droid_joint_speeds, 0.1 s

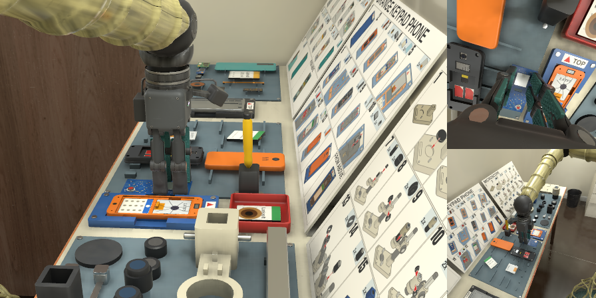R joints 91 37 69 120 -99 -72 84, 592 -62 19, 0 0 -100, 0 -100 0, 31. Torso joints 683. Base. Camera 726 -852 404, -7 92 -39, 100 7 0

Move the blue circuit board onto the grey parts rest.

[0.02, 0.00, 0.01, 0.00, 0.02, -0.01, 0.00, 0.66, 0.001, 0.000, 0.000, 0.00]
